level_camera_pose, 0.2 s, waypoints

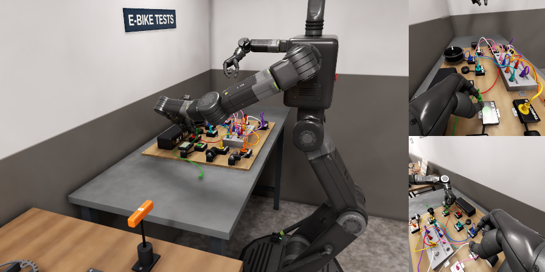R 148 307 1768, 8 82 -57, -99 0 -15, 12, tips 15 28 124, 15 66 125, 6 43 74, -10 40 66, -21 39 59. L -55 510 1403, 53 85 -6, -11 0 -99, 0, tips 16 -36 124, 16 -59 125, 6 -45 62, -10 -43 55, -22 -42 50. Base. Camera 1421, -1 35 94, 100 2 0
R537577692508582443401500485012t500500500i500500500m500500500r500500500l500500500 L486627601553585494489500401000t500500500i500500500m500500500r500500500l500500500 B500500500

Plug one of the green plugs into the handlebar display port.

Rr500500499l501500500 Lt501487495i503512496
